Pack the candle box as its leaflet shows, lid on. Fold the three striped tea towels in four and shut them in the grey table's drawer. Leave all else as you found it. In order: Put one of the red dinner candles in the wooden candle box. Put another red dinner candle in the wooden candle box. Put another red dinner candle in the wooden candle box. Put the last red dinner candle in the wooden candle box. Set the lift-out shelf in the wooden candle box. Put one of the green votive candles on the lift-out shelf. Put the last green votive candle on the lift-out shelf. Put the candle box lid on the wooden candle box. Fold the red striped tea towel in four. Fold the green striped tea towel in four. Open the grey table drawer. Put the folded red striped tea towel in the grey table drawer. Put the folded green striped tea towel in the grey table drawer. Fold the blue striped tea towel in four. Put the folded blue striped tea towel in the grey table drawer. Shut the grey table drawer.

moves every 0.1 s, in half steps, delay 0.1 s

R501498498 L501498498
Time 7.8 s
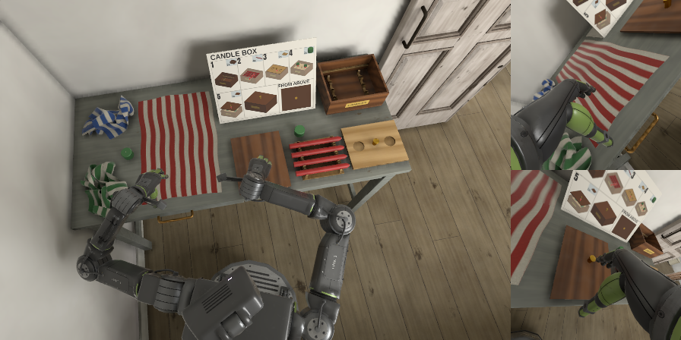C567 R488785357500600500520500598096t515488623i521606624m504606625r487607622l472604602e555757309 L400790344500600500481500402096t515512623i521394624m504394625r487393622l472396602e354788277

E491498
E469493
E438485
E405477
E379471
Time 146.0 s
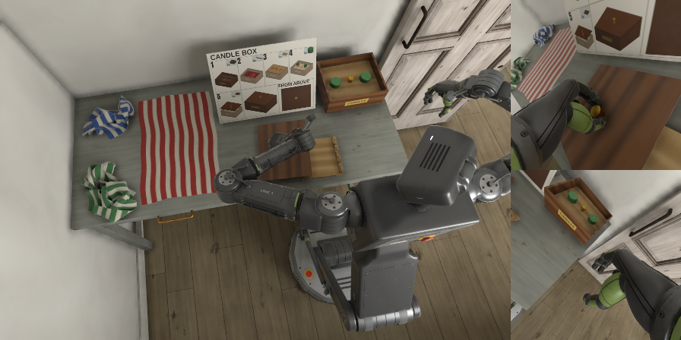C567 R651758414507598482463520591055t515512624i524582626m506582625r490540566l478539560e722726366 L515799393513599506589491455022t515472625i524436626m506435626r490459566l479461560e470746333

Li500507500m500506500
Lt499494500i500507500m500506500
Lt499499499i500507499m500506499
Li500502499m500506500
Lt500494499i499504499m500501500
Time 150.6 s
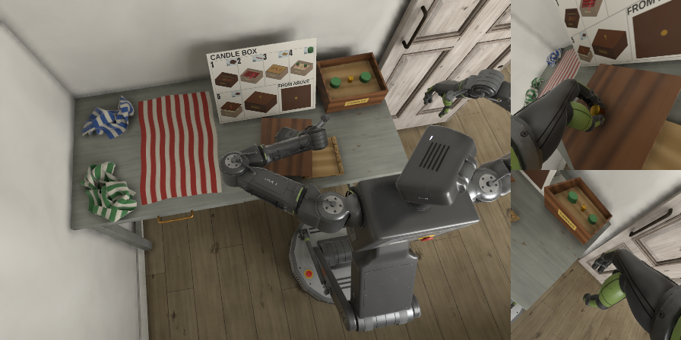C567 R651758414507598481463520591055t515512624i524582626m506582625r490540566l478539560e722726366 L519793394495600503582506443010t515468625i525444626m506443626r490457556l478459551e474740346

L517494503502518499500
L515494504500518500500
L515496504500518500500
L517496503502516499500
L517496503502516499500
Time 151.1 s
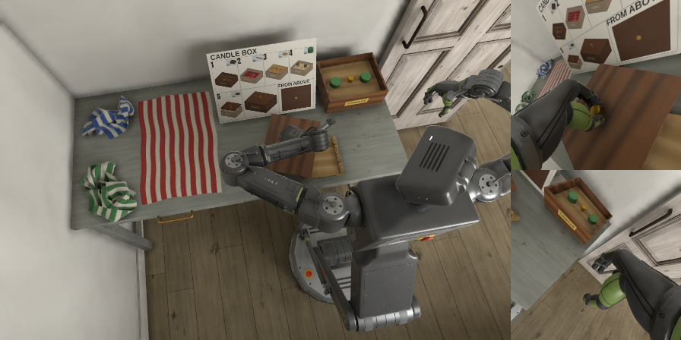C567 R651758414507598481463520591055t515512624i524582626m506582625r490540566l478539560e722726366 L523793396496600504571506430010t516468625i525444626m506443626r490457556l478459551e474740346

L517496503500518500500
L517496503500518500500
L515496504500518500500
L515496504500516500500
L514494503502516499500
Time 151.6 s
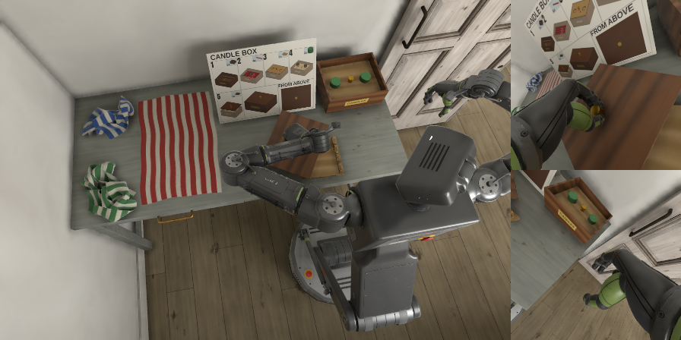C567 R651758414507598481463520591055t515512624i524582626m506582625r490540566l478539560e722726366 L528793398496600504559506419010t516468625i525444626m506443626r490457556l478459551e474740346

L517494503502518499500
L517496503500518500500
L515496504500516500500
L515496504502516499500
L515496504502518499500
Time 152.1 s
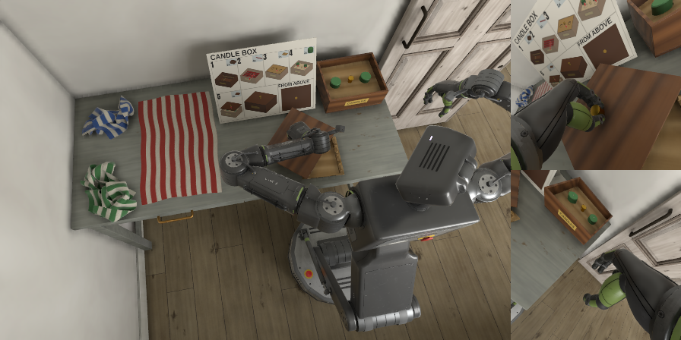C567 R651758414507598481463520591055t515512624i524582626m506582625r490540566l478539560e722726366 L532792399497600505545506411010t516468625i525444626m506443626r490457556l478459551e474740346

L516496502500518500500
L516496502500516500500
L515496504500516500500
L512496504500516500500
L511494502502514499500
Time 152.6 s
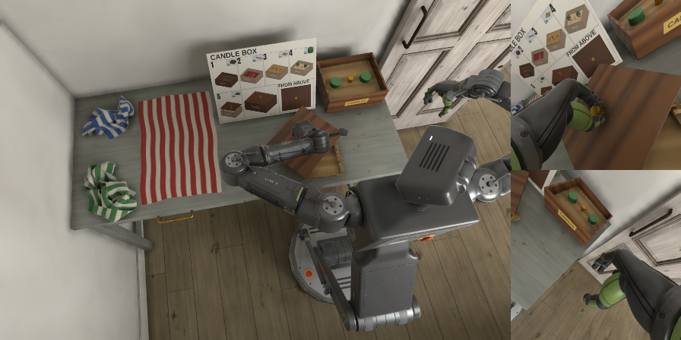C567 R651758414507598481463520591055t515512624i524582626m506582625r490540566l478539560e722726366 L537793401498600505530506405010t516468625i525444626m506443626r490457556l478459551e474740346

L510494501502508499500
L506496498500506500500
hold
hold
L499496498
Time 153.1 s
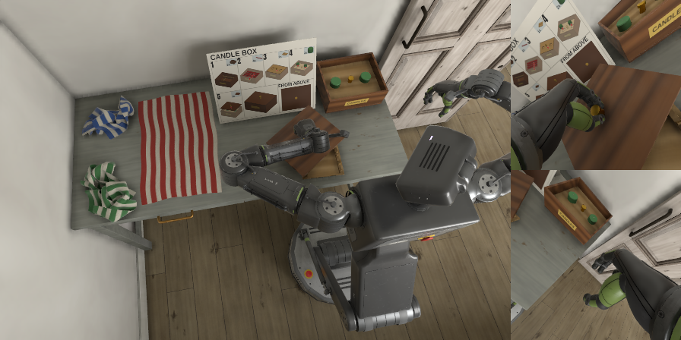C567 R651758414507598481463520591055t515512624i524582626m506582625r490540566l478539560e722726366 L538792401498600506523506403010t516468625i525444626m506443626r490457556l478459551e474740345

hold
Lt501488497m500506497
L503494498500502500500
L508492497500504500500
L512490497500508500500
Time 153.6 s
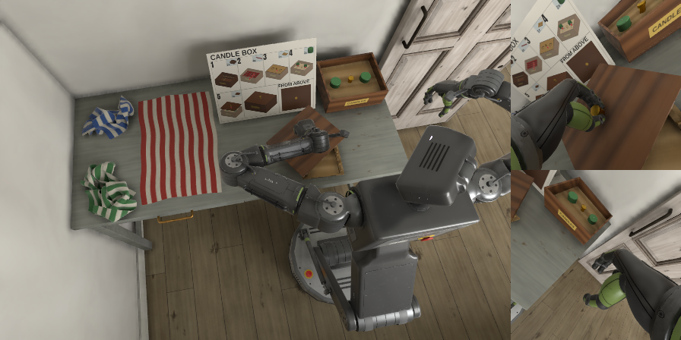C567 R651758414507598481463520591055t515512624i524582626m506582625r490540566l478539560e722726366 L539792401498600505522506403010t515469625i525444626m507443625r490457556l478459551e474740346

L518486495500512500500
L523484495500516500500
L526482495501518502500
L526482495501518502500
L526482495500518500500
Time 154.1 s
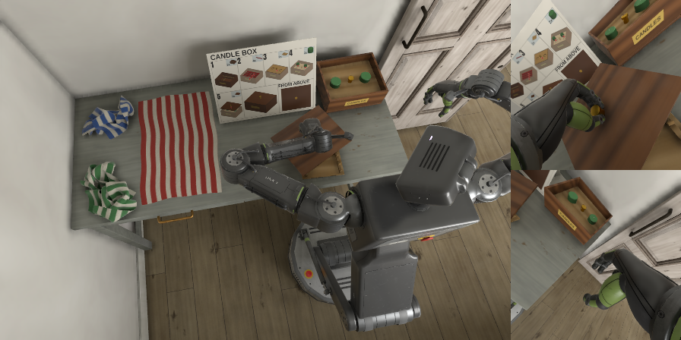C567 R651758414507598481463520591055t515512624i524582626m506582625r490540566l478539560e722726366 L545789401498600506509506401010t515469625i525444626m507443625r490457556l478459551e475738348

L527482494500518500500
L528480496501518502500
L531480499501516502500e512484521
L532480501500514500500
L534478504500514500500
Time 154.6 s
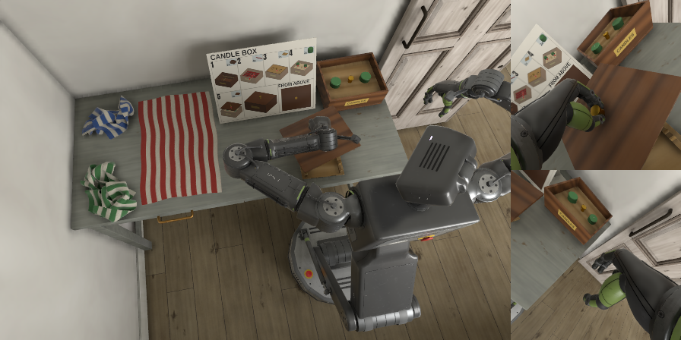C567 R651758414507598482463520591055t515512624i524582626m506582625r490540566l478539560e722726366 L553785400498600506493506400010t515469625i525444626m507443625r490457556l478459551e478735353

L536476507500514500500
L537476509500512500500
L537476509500512500500
L537476509500512500500
L535476510500514500500
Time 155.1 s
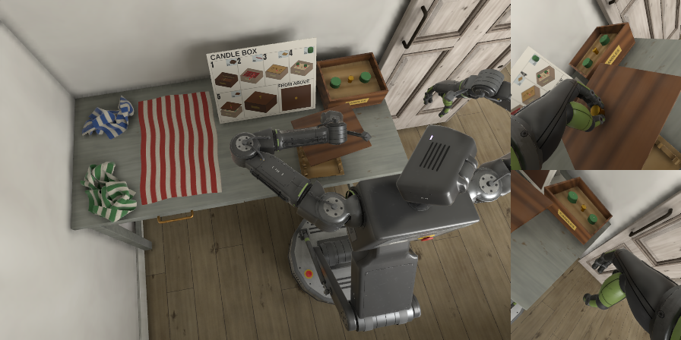C567 R651758414507598481463520591055t515512624i524582626m506582625r490540566l478539560e722726366 L563780403498600506480505402010t515469625i525444626m507443625r490457556l478459551e484733361

L535478510501514497500
L535478513502512499500e522486522
L534482516500510500500e527482526
L532486519500506500500
L528490524
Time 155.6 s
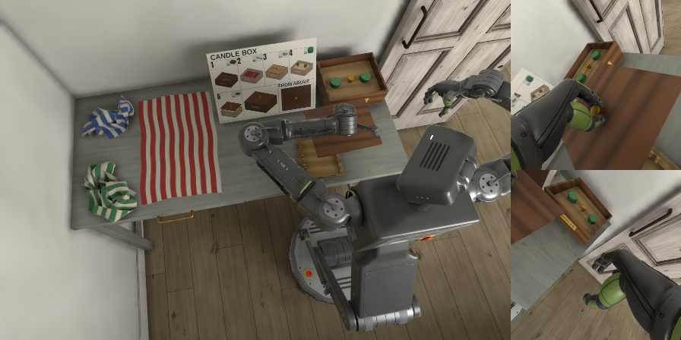C567 R651758414507598481463520591055t515512624i524582626m506582625r490540566l478539560e722726366 L573775408499600506469505405010t515469625i525444626m507443625r490457556l478459551e491730368

L528488527502502499500
L527492530
L528496532
L528496532
L527494533
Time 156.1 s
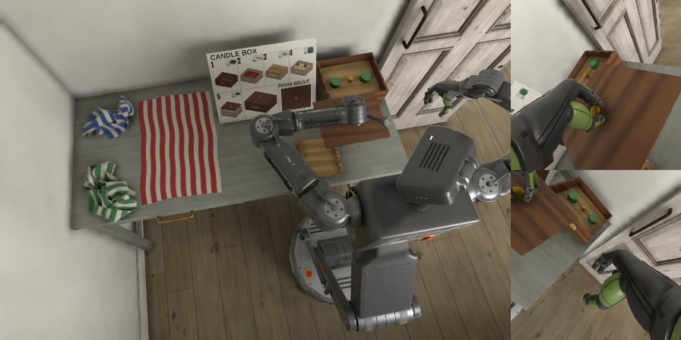C567 R651758414507598481463520591055t515512624i524582626m506582625r490540566l478539560e722726366 L582774416499600506468505405010t515469625i525444626m507443625r490457556l478459551e499730374

L525494531
L525494531t502487496i498508497
L525494531
L527494533
L525496534
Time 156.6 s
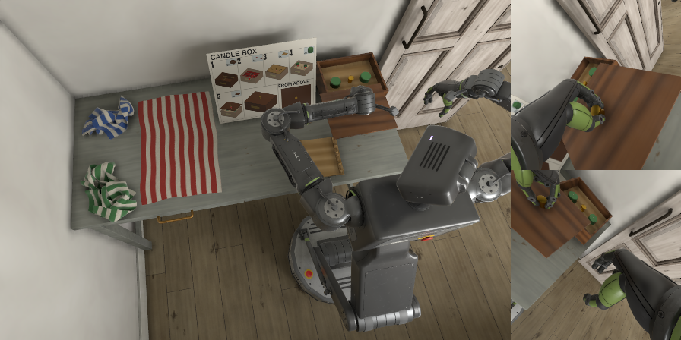C567 R651758414507598481463520591055t515512624i524582626m506582625r490540566l478539560e722726366 L589774426499600506468505405010t516469625i525444626m507443625r490457556l478459551e508730380

L519496533e528492513
L513496534
L508494538
L503498537
L497498538
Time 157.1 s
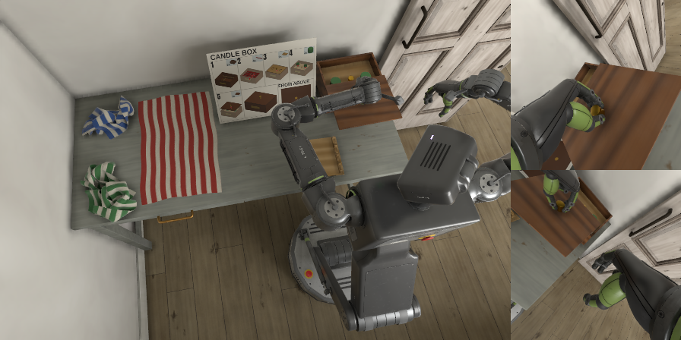C567 R651758414507598481463520591055t515512624i524582626m506582625r490540566l478539560e722726366 L594774437499600506468505405010t516469625i525444626m507443625r490457556l478459551e514730383

L493498540
L492498542
L492498542
L492498542
L490498540
